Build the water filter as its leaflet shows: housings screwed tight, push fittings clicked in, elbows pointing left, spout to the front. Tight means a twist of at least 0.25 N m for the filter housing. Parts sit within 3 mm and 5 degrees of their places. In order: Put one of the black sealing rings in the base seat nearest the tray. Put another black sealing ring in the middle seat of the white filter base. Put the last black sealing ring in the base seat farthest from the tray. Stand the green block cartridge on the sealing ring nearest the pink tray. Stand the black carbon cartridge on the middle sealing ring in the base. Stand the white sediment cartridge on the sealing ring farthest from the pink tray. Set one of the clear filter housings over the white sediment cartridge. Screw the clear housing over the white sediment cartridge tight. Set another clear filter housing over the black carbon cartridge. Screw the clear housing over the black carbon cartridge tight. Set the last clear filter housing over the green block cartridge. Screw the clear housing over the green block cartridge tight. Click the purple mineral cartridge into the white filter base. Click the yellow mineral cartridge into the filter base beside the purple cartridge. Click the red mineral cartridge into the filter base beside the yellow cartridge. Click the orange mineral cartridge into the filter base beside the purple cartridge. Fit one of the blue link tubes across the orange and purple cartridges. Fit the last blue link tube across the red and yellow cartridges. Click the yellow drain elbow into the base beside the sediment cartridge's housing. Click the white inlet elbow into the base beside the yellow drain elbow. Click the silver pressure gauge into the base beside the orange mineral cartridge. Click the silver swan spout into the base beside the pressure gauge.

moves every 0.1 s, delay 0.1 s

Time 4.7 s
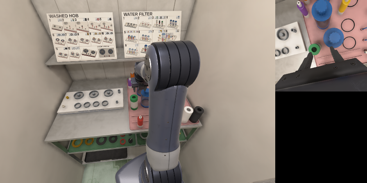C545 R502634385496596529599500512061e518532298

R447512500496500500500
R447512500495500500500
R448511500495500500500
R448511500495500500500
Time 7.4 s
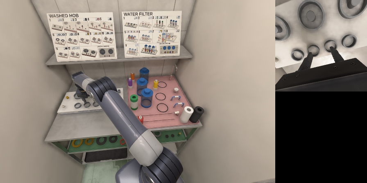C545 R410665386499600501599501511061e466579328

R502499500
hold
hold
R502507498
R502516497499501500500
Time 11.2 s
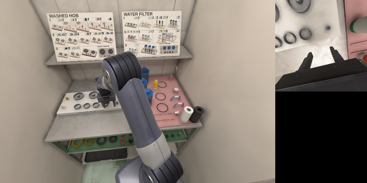C545 R457659369499600506599500515061e495543312

R552502492501498500500
R553502494502498500500
R553501498502497500500
R553501501502497500500
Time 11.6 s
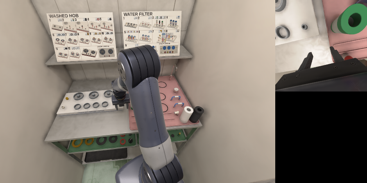C545 R477660366498600508598501518061e503539310

R554502505502497500500
R553503508503496500500
R552503511503496500500
R552503512502496500500
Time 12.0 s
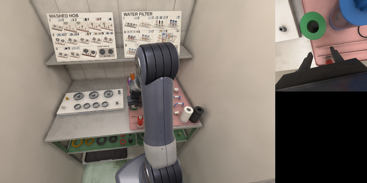C545 R501661368496599512597501523061e514537309

R551503514502496500500
R551503515503496500500
R551504516503496500500
R550505516503495500500
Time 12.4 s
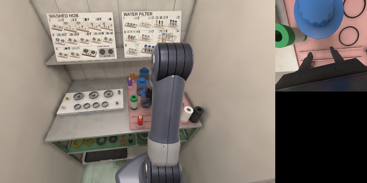C545 R524662374495599515596500529061e524538312

R549506517503495500500
R547508517502496500500
R538512516502497500500
R528515513502497500500
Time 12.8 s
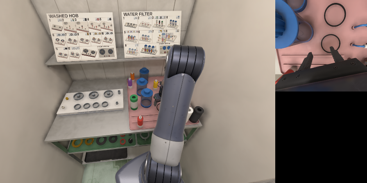C545 R545665381493598518593500536061e535543318

R516515509
R506512505
R501506502
R500502499
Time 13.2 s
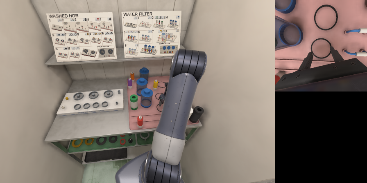C545 R553672385492598519592499539061e541548324

hold
hold
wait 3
R499500500
hold
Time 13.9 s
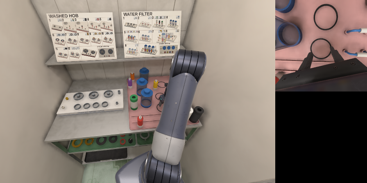C545 R553672385493598520592499538061e541548324

R499499500
hold
hold
R500500499500500501540
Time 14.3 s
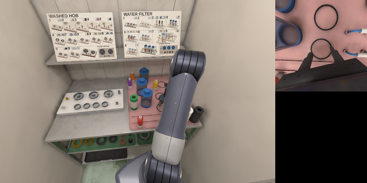C545 R553672385493598520592499538061e541548324

R500500499500500501540
R500500499500500500540
R500499499500500500538
hold
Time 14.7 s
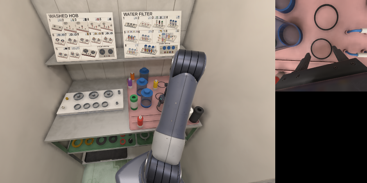C545 R553672385492598520592500538081e541548324

hold
R500500500
hold
R499501500
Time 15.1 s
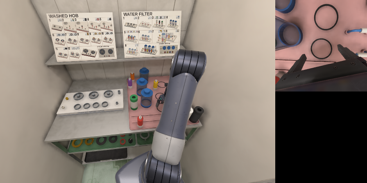C545 R553672385492598520592500538110e541548324

R499509501
R498518502
R498522503
R498521503
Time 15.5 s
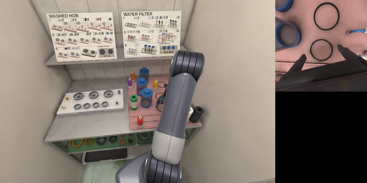C545 R552676386492598519592500538110e542551327

R499516502
R499509501
R499505501
hold
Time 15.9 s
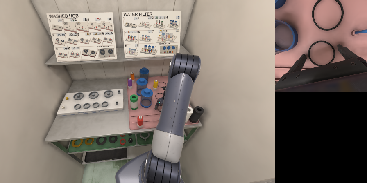C544 R552682387492598520592500538109e542555332

hold
R499505500501500500471
hold
R500505500500500500500
hold
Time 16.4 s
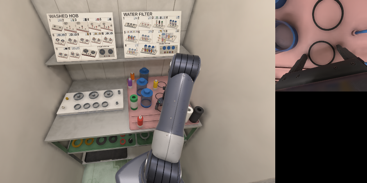C545 R552682387492598520592500538100e542555331

hold
hold
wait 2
R499495499
R497484497
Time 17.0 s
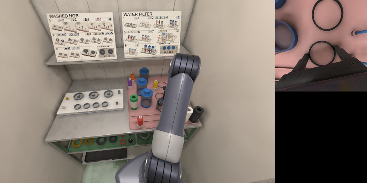C545 R552682387492598520592500538091e542554331

R492470490
R486463482499500500500
R479461474
R474464470499500499500
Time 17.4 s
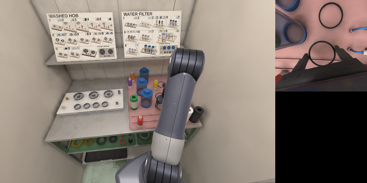C545 R547669382492598519592500538091e539547323

R469467470
R464468472499500500500
R460470478
R456472484
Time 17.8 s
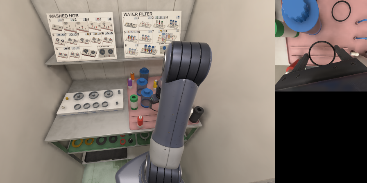C545 R533655369494598519592499538091e529535305

R453476495
R451479506
R450484516
R451488522
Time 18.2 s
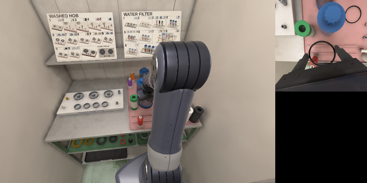C545 R509644370493598518592499538091e520531296

R452492527
R453495529
R453498530501499501500
R455501531
